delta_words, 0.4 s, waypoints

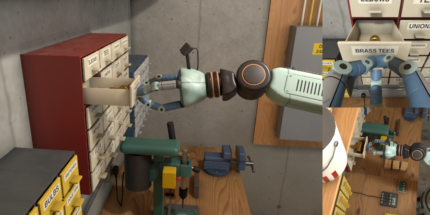R -41 208 693, -98 16 11, 17 49 85, 0, tips 0 -5 145, 6 3 146, -10 6 145. Camera 1782, 0 33 94, 100 -1 0

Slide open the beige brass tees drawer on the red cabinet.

R right 2 near 1 tipaway 0 open 36t500476502i520512501m484510501
